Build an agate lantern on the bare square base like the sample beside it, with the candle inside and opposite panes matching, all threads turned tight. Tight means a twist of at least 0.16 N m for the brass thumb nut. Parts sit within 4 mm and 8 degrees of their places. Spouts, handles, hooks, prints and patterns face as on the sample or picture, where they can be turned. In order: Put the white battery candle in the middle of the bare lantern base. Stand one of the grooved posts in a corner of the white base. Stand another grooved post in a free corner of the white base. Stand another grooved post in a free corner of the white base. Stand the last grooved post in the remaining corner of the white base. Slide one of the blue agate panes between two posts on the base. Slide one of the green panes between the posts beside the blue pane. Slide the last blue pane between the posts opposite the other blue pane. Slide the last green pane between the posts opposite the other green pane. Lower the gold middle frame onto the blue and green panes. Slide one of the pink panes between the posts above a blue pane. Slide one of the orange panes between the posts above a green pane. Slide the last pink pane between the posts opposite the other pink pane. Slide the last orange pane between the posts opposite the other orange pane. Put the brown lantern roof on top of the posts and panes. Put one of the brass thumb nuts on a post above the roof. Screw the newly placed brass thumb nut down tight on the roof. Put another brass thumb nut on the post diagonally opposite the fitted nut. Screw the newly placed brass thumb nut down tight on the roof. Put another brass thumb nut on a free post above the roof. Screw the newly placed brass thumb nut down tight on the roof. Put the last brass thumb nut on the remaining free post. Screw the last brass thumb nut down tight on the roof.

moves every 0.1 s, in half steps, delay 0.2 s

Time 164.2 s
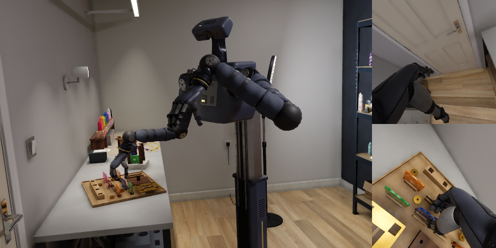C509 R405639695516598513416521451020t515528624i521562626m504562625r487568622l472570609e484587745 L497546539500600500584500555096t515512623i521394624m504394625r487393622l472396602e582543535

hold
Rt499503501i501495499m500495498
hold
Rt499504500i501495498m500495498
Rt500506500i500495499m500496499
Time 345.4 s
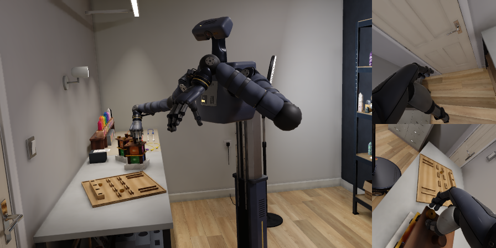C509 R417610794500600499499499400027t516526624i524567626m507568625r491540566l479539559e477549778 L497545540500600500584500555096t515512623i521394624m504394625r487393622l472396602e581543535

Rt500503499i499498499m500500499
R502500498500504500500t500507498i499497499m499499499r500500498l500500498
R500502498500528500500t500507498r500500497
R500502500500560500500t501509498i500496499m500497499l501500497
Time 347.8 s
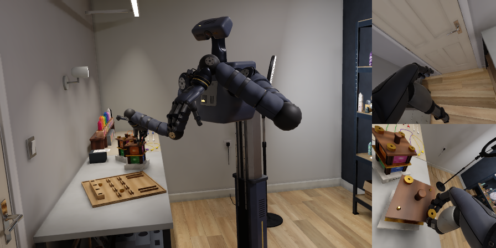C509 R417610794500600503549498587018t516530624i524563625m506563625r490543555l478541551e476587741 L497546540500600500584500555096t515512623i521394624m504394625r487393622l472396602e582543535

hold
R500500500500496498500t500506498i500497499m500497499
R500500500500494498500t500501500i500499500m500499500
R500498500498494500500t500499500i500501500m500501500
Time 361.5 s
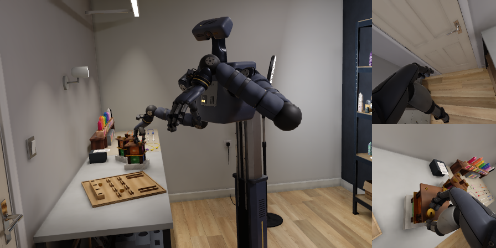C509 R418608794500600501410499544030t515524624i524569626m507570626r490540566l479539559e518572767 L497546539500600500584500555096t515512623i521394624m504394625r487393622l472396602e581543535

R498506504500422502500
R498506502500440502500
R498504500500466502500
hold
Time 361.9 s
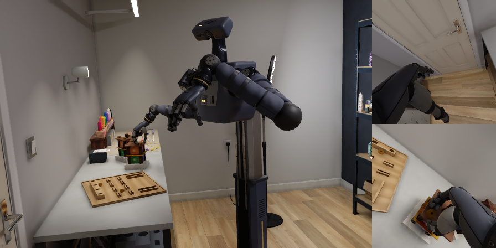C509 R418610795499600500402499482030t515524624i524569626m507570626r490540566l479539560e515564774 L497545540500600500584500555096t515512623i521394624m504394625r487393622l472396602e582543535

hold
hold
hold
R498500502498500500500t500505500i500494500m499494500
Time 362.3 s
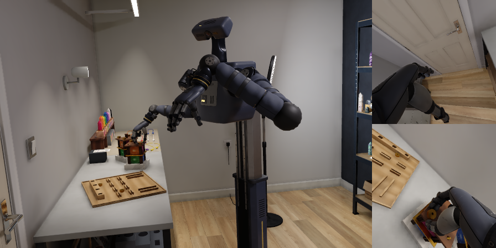C509 R418610794498600500404498472030t515524624i524569626m507570626r490540566l479539560e514564774 L497546539500600500584500555096t515512623i521394624m504394625r487393622l472396602e582543535

R498502504
Rt500505500i500494500m500494500
R500500502500500498500t500505500i500495500m500495500
Rt500504499i499497499m500497499
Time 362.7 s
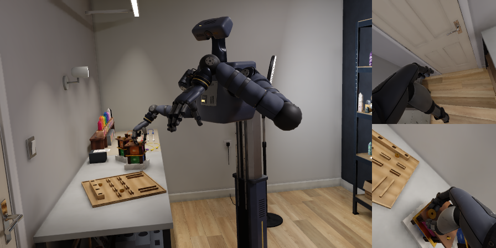C509 R418610795498600499404498472021t515528625i524564626m506565626r490540566l479539560e513564774 L497546539500600500584500555096t515512623i521394624m504394625r487393622l472396602e582543535

Rt501514495i498493497m500493496r500500498l500500498
Rt502523491i498489495m499489494r500500497l501500497
R500500500500502500500t502524491i498488496m499488494
R500498500500516500500t502524491i498488496r500500497l501501497
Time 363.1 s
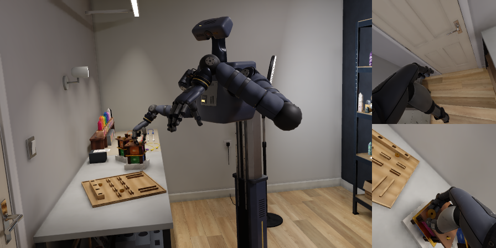C509 R418610795499600499404499472018t515530624i524563625m506563625r490540565l479539559e513563774 L497546539500600500584500555096t515512623i521394624m504394625r487393622l472396602e582543535

R502498500500534500500m500488495r500500497
R502500500500550500500l500500498
R502500498500560500500t503523492r500500497l500500498
R502500498500564500500
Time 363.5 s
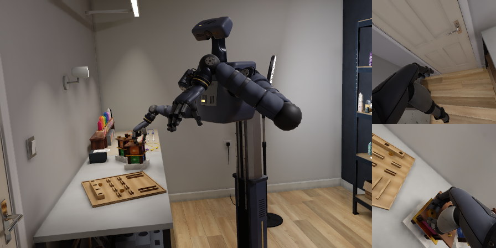C509 R418610795499600499401499490016t514531624i524562625m506563625r490540561l479540555e517565772 L497546540500600500584500555096t515512623i521394624m504394625r487393622l472396602e582543535

R502500500500566500500i498488496r500501497l500501498e504538468
R502502500500566500500t504520494i498490497m500489496l500501498
R500502500500566500500t504515495i498492497m500491496r500501498
R502502500500566500500t505515495l500501498
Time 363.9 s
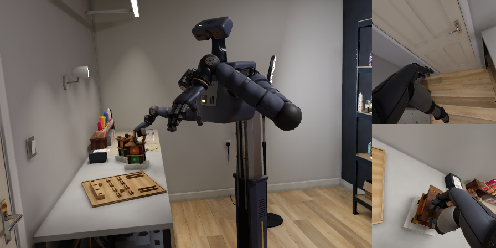C509 R418610795498600500407499537016t513532624i524562625m506563625r490540558l479540553e518573766 L497546539500600500584500555096t515512623i521394624m504394625r487393622l472396602e582543535

R502502500500568498500t507518494i498491497m500489495r499501499
R502502500500568498500t507521493i498490497m499488495l500501499
R502502500500564498500t508523492i498489497m499486495r499501499
R502502500500554498500r500501499
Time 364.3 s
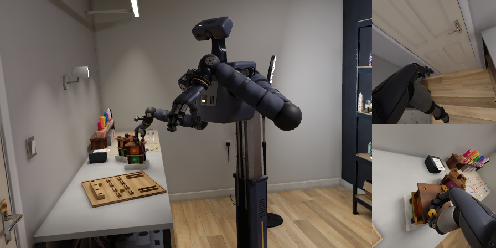C509 R418610794498600500437499577016t512531623i524561625m507563625r490541557l478541551e510581758 L497546539500600500584500555096t515512623i521394624m504394625r487393622l472396602e582543535

R502502500500542498500t510522492i497489496m500486494r500502499
R504502501500524500500t511522492
hold
R504502501500502498500t513523492
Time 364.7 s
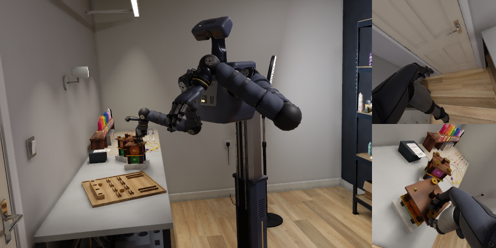C509 R418610794499600501468498595015t510532623i525560625m506563626r490543556l478542551e503585754 L497546539500600500584500555096t515512623i521394624m504394625r487393622l472396602e582543535

hold
hold
Rt511517494i498492497m499489495
Rt504506499i499497499m500496499
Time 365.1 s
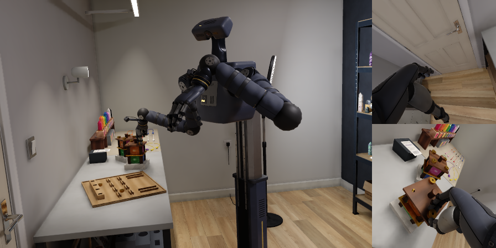C509 R418610794499600502470498595015t510532623i525561625m507563625r490543556l478542551e502585754 L497546539500600500584500555096t515512623i521394624m504394625r487393622l472396602e582543535

Rt500499500i500501500m500501500
Rt500498500i500502500m500502500
Rt501497500i500503500m500503500
Rt501496500i500505500m500503500
Rt503493500i500508500m500506499r500498503l500498504
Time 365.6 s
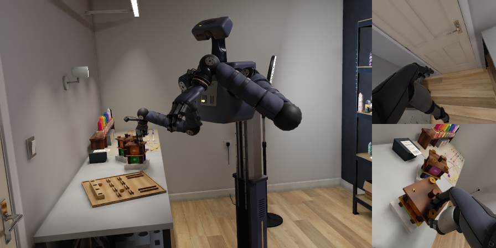C509 R418610794499600502470498595020t510530623i525563625m507566626r490543556l478542551e502585754 L497546539500600500584500555096t515512623i521394624m504394625r487393622l472396602e582543535

Rt503495500i499508500m500504499r500499503l500499503
Rt504496501i498505501m500502500r500498506l501498506
Ri499501501r500499503
R498500500r500497504l500500503
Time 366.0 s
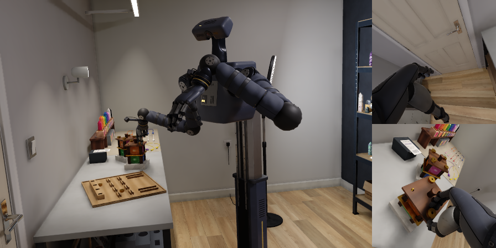C509 R418611794499600501470499596033t513524624i524571625m507571625r490542559l478540554e503585754 L497545540500600500584500555096t515512623i521394624m504394625r487393622l472396602e582543535

Rt501500500r500498503l500500502
Rr500499503l500500502
Rl501499502
Rr500501502
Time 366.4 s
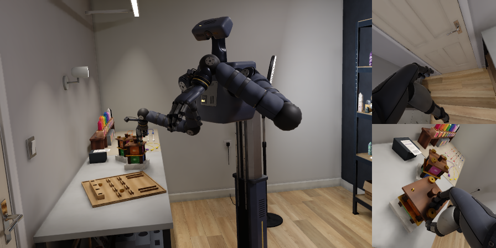C509 R418611794499600501470498595033t515523624i524571626m507571626r490539564l478539559e503585754 L497545540500600500584500555096t515512623i521394624m504394625r487393622l472396602e582543535

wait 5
R500480498
R498460502
R486448516500498500500
R471446535498494500500e465470534
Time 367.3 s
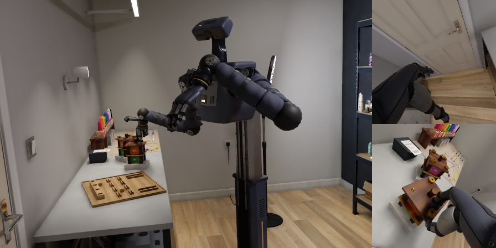C509 R418608794499600501470498595033t515523624i524571626m507571626r490540566l479539559e501584755 L497546539500600500584500555096t515512623i521394624m504394625r487393622l472396602e582543535

R452466558498492500500e455462541
R440490577498490500500
R440508575498490500500
R450516562500492500500
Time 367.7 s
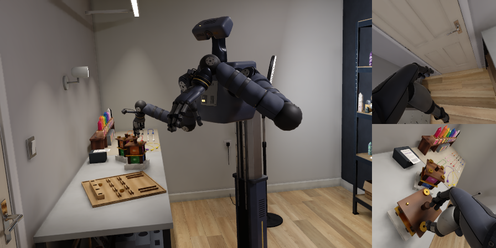C509 R410599804499600500466500594033t515523624i524571626m507571626r490540566l479539559e492577762 L497546539500600500584500555096t515512623i521394624m504394625r487393622l472396602e582543535

R467522540502494500500
R483524520
R495516507
R500506502
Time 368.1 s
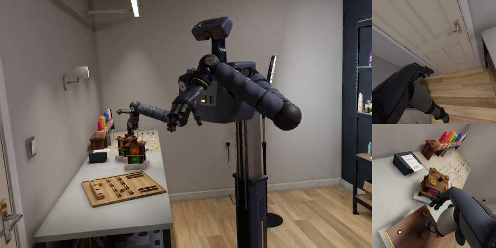C509 R401603815500600499460501592033t515523624i524571626m507571626r490540566l479539559e484572765 L497545540500600500584500555096t515512623i521394624m504394625r487393622l472396602e582543535

hold
hold
Rt500504500i500494500m500495500
Rt500512500i500487500m500487500
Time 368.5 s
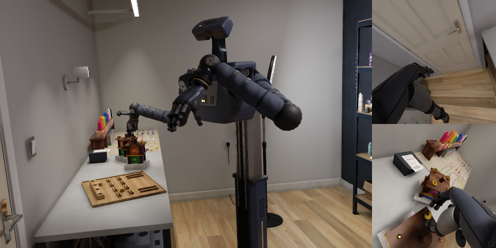C509 R400604816500600500460500592033t515523624i524571626m507571626r490540566l479539559e484572764 L497546539500600500584500555096t515512623i521394624m504394625r487393622l472396602e582543535

Ri500487500
Rt500510500i499493499m500494499
Rt500504500i499497499m500496499
Rt500500499i499498499
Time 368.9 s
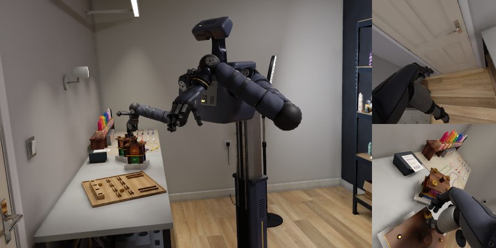C509 R400604816500600500460500592011t515533624i524559626m507559626r490540566l479539559e484572764 L497546539500600500584500555096t515512623i521394624m504394625r487393622l472396602e582543535

Rt501503498i500496499m499496499r500500499l500500499
Rt500501500i501500500m499500500r500500501l500500501
Rt501506499i500499499m500499499r500500499l500500499
Rt501508498i499498499m500498499r500500497l501500497
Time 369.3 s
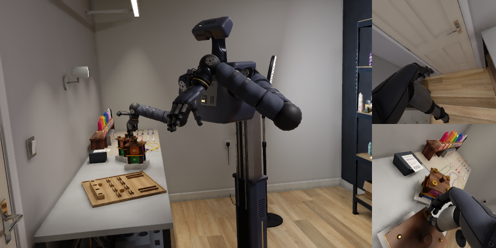C509 R400604816500600500460500592004t515537623i523555625m506556625r490540565l479539559e484572764 L497546540500600500584500555096t515512623i521394624m504394625r487393622l472396602e582543535

Rt501509497i499497499m500496498r500500497l501500497
Rr500500497l501501497
Rt499493502i501504501m500503501r500500503l500500503
R500506500t499496502i500502501m500502502r500500502l500500502
